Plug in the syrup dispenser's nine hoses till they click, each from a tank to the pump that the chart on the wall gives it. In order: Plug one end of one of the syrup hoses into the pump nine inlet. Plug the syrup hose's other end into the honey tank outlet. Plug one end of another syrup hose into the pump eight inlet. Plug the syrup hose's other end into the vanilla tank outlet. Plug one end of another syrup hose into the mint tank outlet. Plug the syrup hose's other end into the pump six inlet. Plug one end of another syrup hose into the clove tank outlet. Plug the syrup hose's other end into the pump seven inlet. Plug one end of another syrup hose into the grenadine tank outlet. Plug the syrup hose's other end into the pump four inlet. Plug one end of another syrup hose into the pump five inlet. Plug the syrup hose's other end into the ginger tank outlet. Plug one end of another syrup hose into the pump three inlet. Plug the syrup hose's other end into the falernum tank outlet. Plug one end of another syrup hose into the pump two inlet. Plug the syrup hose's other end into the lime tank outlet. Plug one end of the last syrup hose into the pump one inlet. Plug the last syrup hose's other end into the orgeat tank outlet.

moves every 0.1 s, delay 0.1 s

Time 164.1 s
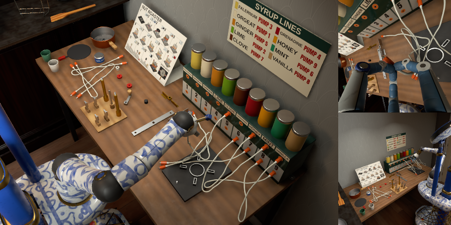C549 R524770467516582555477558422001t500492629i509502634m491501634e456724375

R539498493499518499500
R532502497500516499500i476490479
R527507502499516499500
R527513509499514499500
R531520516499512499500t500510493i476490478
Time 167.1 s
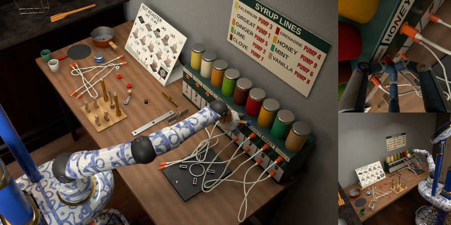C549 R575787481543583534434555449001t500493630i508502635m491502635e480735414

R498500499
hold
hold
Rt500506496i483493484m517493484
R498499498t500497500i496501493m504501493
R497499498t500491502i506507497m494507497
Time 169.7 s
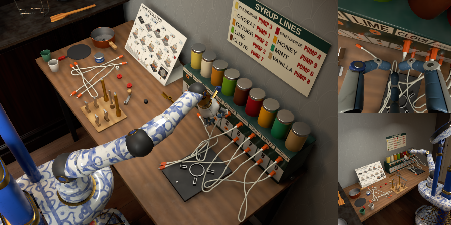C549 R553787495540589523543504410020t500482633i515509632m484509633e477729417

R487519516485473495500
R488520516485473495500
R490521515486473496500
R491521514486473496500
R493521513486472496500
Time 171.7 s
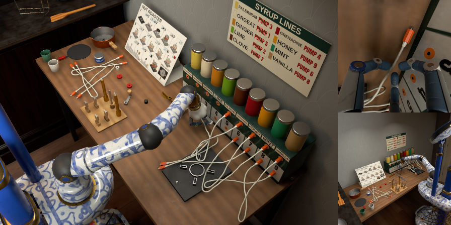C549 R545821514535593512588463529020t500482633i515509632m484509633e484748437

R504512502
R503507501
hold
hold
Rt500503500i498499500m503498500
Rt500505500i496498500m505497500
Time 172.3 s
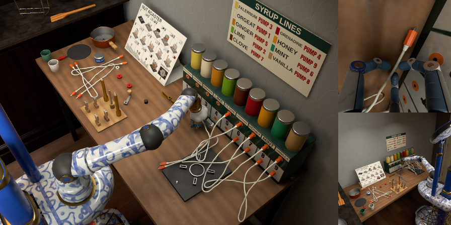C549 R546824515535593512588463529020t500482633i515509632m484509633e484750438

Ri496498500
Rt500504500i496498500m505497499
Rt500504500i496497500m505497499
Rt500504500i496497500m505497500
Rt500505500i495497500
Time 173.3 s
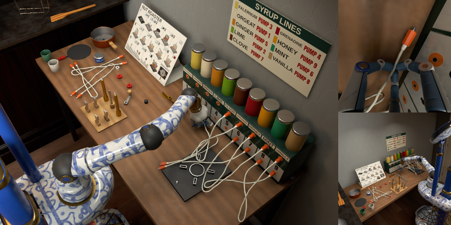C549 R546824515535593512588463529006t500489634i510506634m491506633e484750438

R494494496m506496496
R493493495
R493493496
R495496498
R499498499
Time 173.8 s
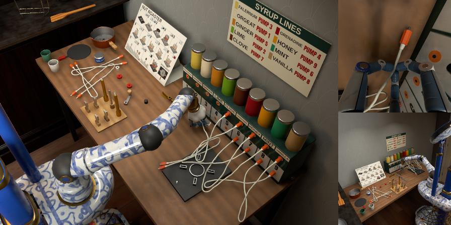C549 R543821513535593512588463529005t500490633i510506634m492505633e484746435

hold
hold
R495500498498495504500i492495494m507495495
R491500495495489508500t500508495i490494492m510494493
R488500492492485512500i489494492
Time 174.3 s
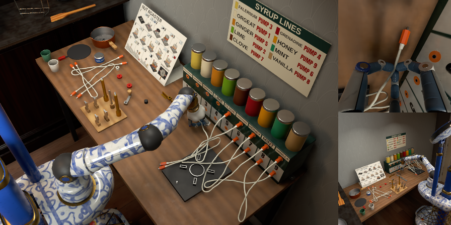C549 R541821512533594512588465532005t500490633i509506634m492505633e484746434

R485502491491482516500m510494493
R484503492491481517500i489493492
R485504492491482515500
R485506492494488510500
R487509492497494505500
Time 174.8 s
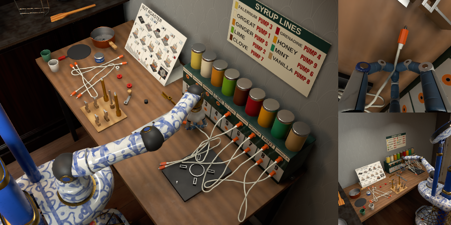C549 R533822508505600503577495563003t500490633i509506634m493505633e485753439

R489511492
R490511493
R494507495t500504496i493496494m505496495
Rt500497498i501500497m497500498
R500500500t500492500i506503499m492504500
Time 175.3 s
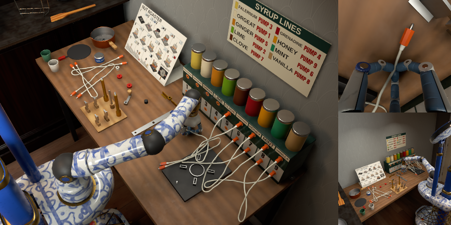C549 R527828504501600500574500567004t500490632i509505633m493505632e486753434

Rt500492501i507504500m491504501
Rt500494501m492503501
Rt500498500m497501500
Ri501500500
Rt500501500m501500500
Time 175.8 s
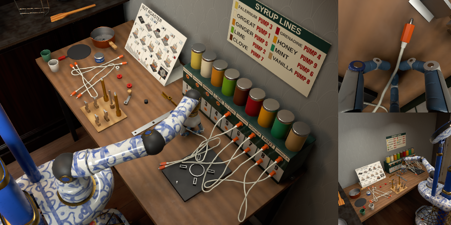C549 R527827504500600500574500567021t500481632i516509633m484509632e486753435

Ri499500500
hold
hold
R501490502
R503481505
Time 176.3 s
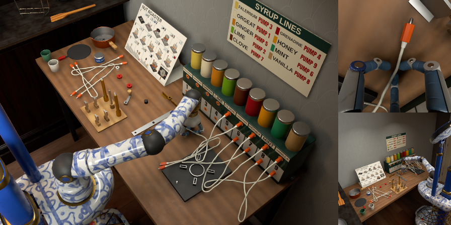C549 R527827504500600500574500567020t500482632i516509633m484509632e486753435

R501480505501504502500
R499484504502510504500
R498489503504517507500
R496494502505523509500
R495498502504526511500
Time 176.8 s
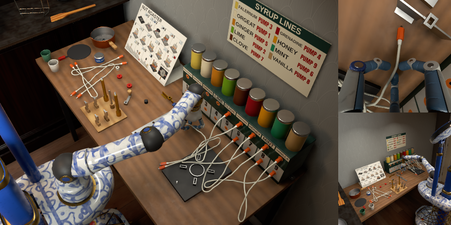C549 R527819506494600504583502556020t500482632i515509633m485509632e485751437

R494499502503526512500
R493499502503525512500
R493498502502525513500
R492499503501525514500
R492499504500524514500
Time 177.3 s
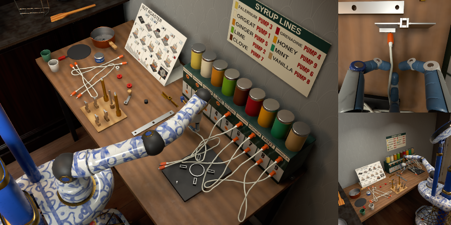C549 R523817507477596517597522510020t500482632i515509633m485509632e486754435

R492498502499524515500
R492497502498524515500
R493498501498523516500
R494499501498521516500
R496500500497516513500
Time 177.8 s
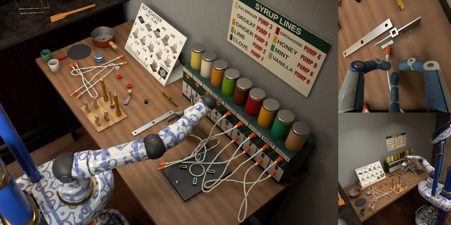C549 R519816509461587529581548467020t500482632i515509633m485509632e487758432

R497502500498511509500
R498502500499506505500
hold
hold
hold
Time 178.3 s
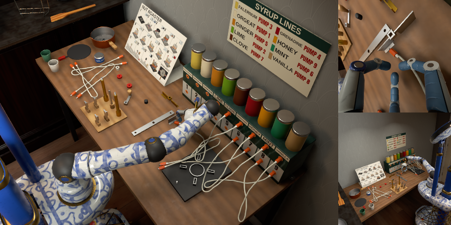C549 R517817510454582534566557451020t500482632i515509633m485509632e488761432

hold
hold
hold
hold
hold
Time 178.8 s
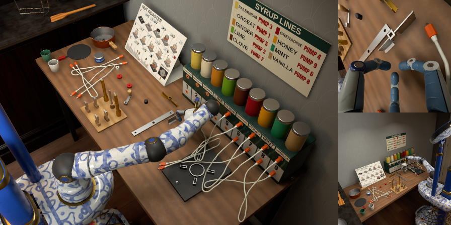C549 R517817510454582534566557451020t500482632i515509633m485509632e488761432

R504496504501506496500t500498500i502500500m499501500
R509492508503513492500
R513491511504518487500
R517493514504522484500m499500500
R519497516505524484500
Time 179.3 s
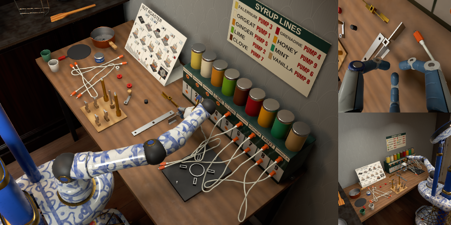C549 R521814513470585543563551442023t500480633i517509633m484510632e487755425

R519502517506524484500
R516505515505520485500
R512505511503515488500
R507503506502508493500
hold
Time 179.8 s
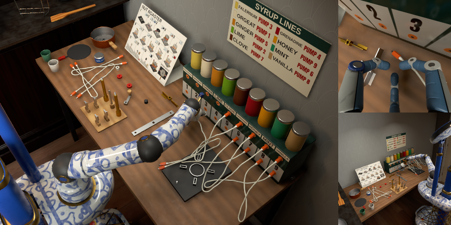C549 R531816522512584553549541423023t500480632i517509633m483510633e483742421

R501500499501501500500
R500500500
R500501501
R502506505500501502500
R505512509501501505500
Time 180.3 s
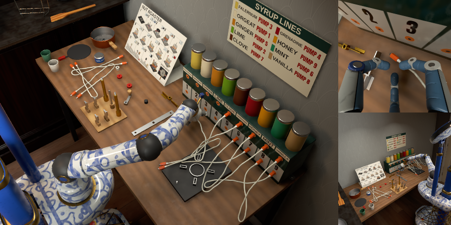C549 R532816522514583554548542423023t500480632i517509633m483510633e483742421

R506515510501501506500
R506515508501501505500
R505515504501501503500
R504513500
R502507499
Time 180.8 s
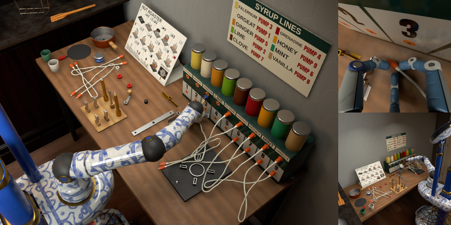C549 R535824526508583555543547423023t500480632i517509633m483510633e486752426

hold
hold
Rt500503500i497499500m501501501
Rt500505500i495498500m503500501
Rt500505500
Rt500504500i495497500m504500501
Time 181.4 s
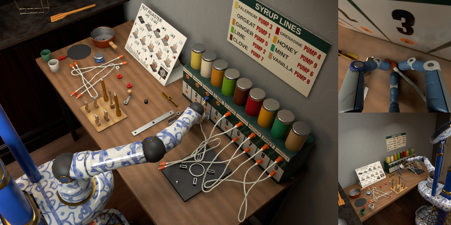C549 R535825526508584554542547422018t500483632i515509633m485507631e487753426

Rt500504500i495497500m504500501
Rt500498500i495497500m504499501
Rt500499500i499499499m500501500
Rt500501499i497498497m502500498
Rt500504498i495498495m504500497
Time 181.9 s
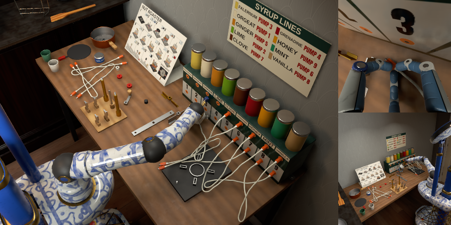C549 R535825526508583555542547422010t500485632i511505634m489505632e487753426

Ri495498496
R500500500m504499498
R499497500t500502500
R497493501t500501500i494498496
R496490500t500499501i496499497m503500499
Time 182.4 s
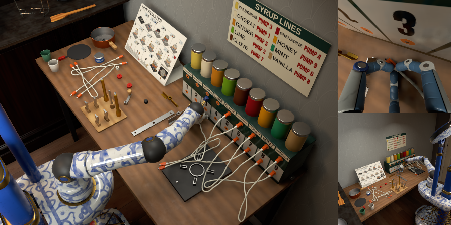C549 R535824526508583555542547423008t500489631i511505633m489505632e487752426

R495490499i497500498m502501499
R494490499t500499500
R494491499
Rt500501500
R499498500t500501500i497499498m503499498
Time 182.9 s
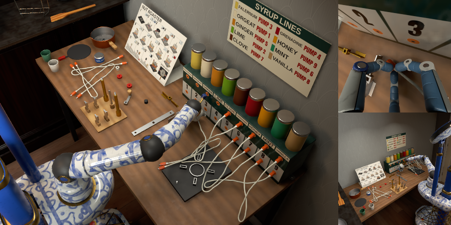C549 R532819526508583555543547423008t500488631i510505632m488506632e485748424

Ri496499498m504499498
Rm504498498
Rm504499498
Ri497500499m502499499
R498497496500502502500t500501499i495499497m505498497
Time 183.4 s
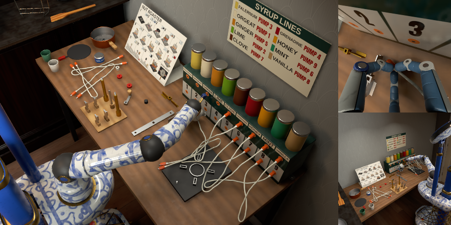C549 R532819526508583555543547423007t500489631i510504632m488506632e485748424

R494492488501505506500t500504498i492497495m508496495
R489487480501509510500t500504497i491497494m509496494
R485483473502512513500i490497493m510496493
R484482468502514516500t500502499
R487482466502515517500t500503498i489498492m511496492
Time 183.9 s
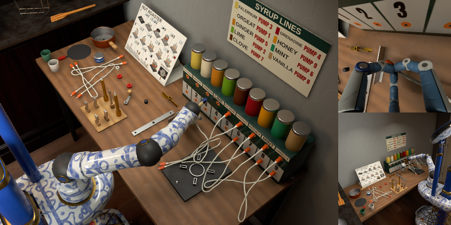C549 R525812514502583556517555418004t500492629i510501631m489505631e482741412

R491486471502518513500t500504497i487497491m513495491e489485471
R496491479501523506500t500506496i485496489m514494489e483474482
R500493483500527501500t500507495i483495487m516493487e477461496
R502495484499529500500t500508495i482495485m517492486
R504496483499529500500
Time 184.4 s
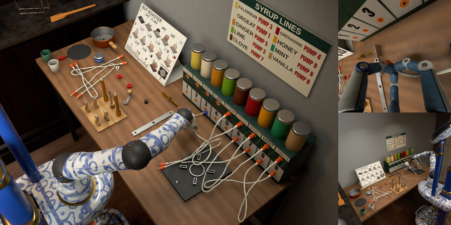C549 R524807503516582555479557421003t500493629i510501631m490505631e475729404

R505496484500529500500t500509494i480494484m518490485
R507498490499525499500t500508495i480495486m516491487
R512502498497520497500
R520505508495515496500t500498504i498504503m498500504
R529505517493512494500t500501503i495503502m501498503
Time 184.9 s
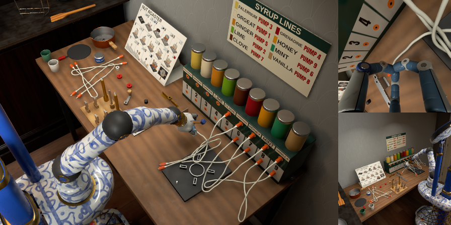C549 R529808498540582541446557438000t500494629i509500630m495504630e460710420

R534508521493510493500t500502503i495502502
R534510521493510492500t500502498i493499496m505497496
R527510516494508493500t500505496i490496493m508495493
R513505508496504496500t500502498i494498496m504496497
R503502502t500503499m504497498
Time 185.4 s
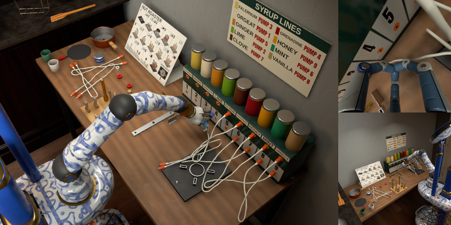C549 R546812507554581524442556441000t500493632i508503633m495504633e462716445

hold
Rt500502499i495499497
R500500500499499500500m504498497
R501504501496494502500t500498499i498501498m500500498
R503509503492488503500t500492500i504505499m494503499
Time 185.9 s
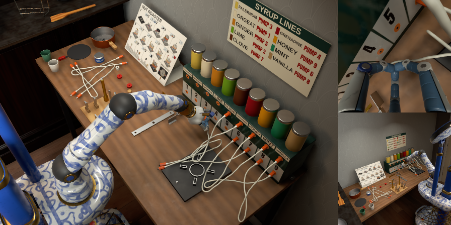C549 R546813507554581523443555439000t500493633i508503634m494504633e462716447

R505513504489483504500t500489501i507507499m490505500
R504514504488481505500t500491501i508505500m491505500
R505513502491485504500t500495500i505503500
R506512501495491502500t500499500i502501500m498501500
R507513499498496501500
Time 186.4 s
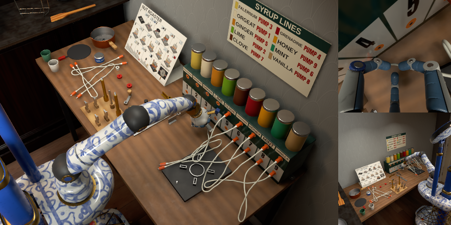C549 R548820508541589521460538417020t500482633i515509633m485510633e472727441

R507513497
R506513498
R503512499t500504500i498498500m502498500
R501508499t500506500i496497500m504497500
Ri496497500m504498500
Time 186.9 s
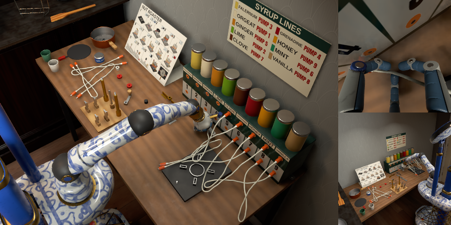C549 R551826508540589521462537416017t500484633i515508633m486508632e476733442

Rt500505500i495498500m504499501
Rt500505500i495498500m504499501
Rt500505500i495497500m504499501
Rt500505500i496497500m504498501
Rt500506499i495497499m504498500
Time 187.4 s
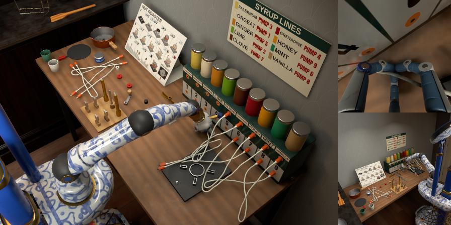C549 R551827508540589521462537416001t500492633i508505633m492504633e476733442

R500500500t500506499i495497499m505498500
R498498500t500507499i494496499m505497499
R496496499t500502498i498498498m502499498
R494494498t500506495i494496495m506496495
R495494497t500508494i492494493m508495494
R497497498
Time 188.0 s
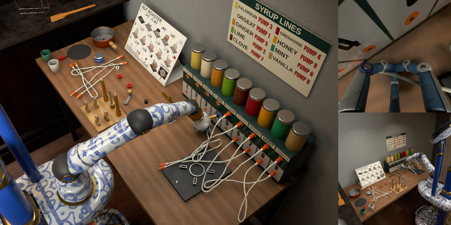C549 R549825507541589521462538416000t500494635i507505635m493504634e475731441

hold
hold
hold
hold
hold
hold
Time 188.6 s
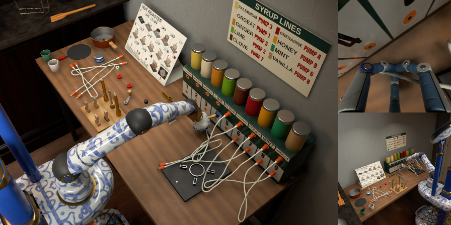C549 R548825507541589521462538416000t500495635i506505634m494504634e474730441

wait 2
R493499503
R487499505500499500500
R485500504501496501500
R487502502503492503500
R486503501505486505500
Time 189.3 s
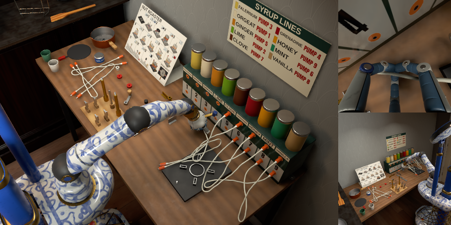C549 R544824508540589523464538415000t500495635i506505634m494504634e473728441

R485504500507481507500
R485503499509478508500
R485503499509478508500
R487502499508481506500
R490501499507485505500
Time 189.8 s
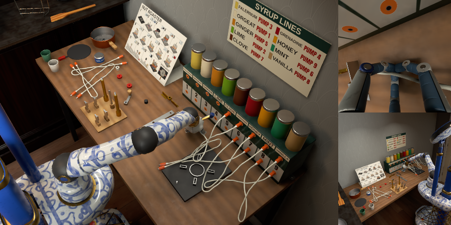C549 R535826509518588544489546412000t500495635i506505634m494504634e481736422

R495501500505491504500
hold
R499500500
hold
hold
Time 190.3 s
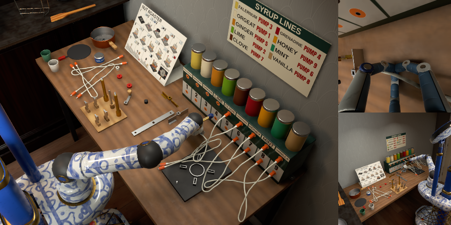C549 R532826509507586551499551414000t500495635i506505634m494504634e484744415

hold
R500501500t500507495
R500503500t500502496i496497496m503498496
Rt500494498i504501498m496502498
R500500501500499500500t500488499i509504498m492504499
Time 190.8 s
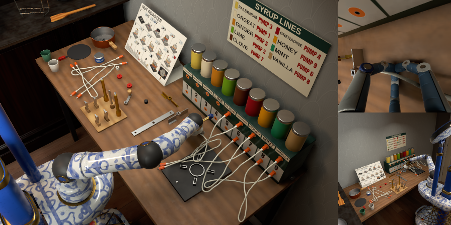C549 R532827509507586551499551414000t500494635i506504634m493504634e484744415

R498495503500495500500t500489500m492505500
R496491506500489501500t500493499i506504500
R494493509501483502500t500498499
R493498511502480503500
R492501513503478503500
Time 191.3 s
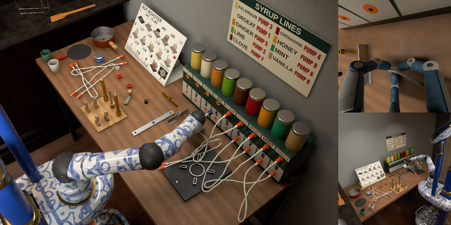C549 R530824511497585552512552415019t500482633i515509632m485509633e486749415

R492501513503477503500
R493501513502479503500
R494501510502484503500
R496501506501491502500
R499501502500497500500
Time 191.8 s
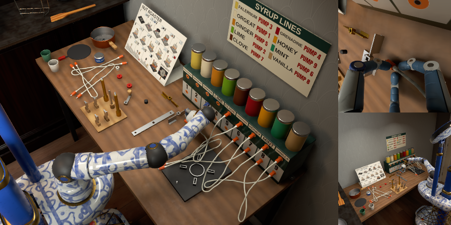C549 R526825518473582550540557428020t500482632i515509632m485509633e488762426

hold
R500499500500500500500
hold
hold
R501502499500497500500
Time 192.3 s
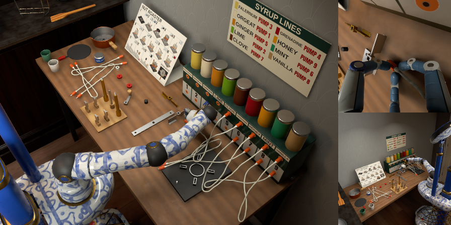C549 R526825518471582549542557429020t500482632i515509632m485509633e488763428

R501504499500495500500
R501506500500496500500
R500507499
R500505499
R500504500
